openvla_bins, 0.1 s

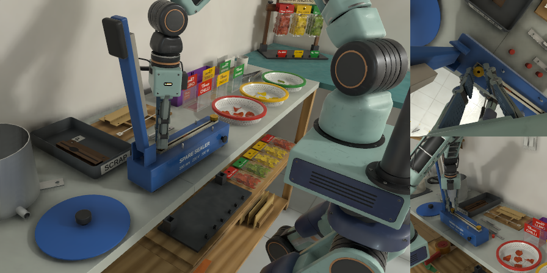R -107 2 833, -10 89 44, -26 -45 85, 23. Base. Camera 1307, 7 -87 -49

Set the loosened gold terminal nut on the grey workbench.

128 122 126 129 130 129 35 128 128 128
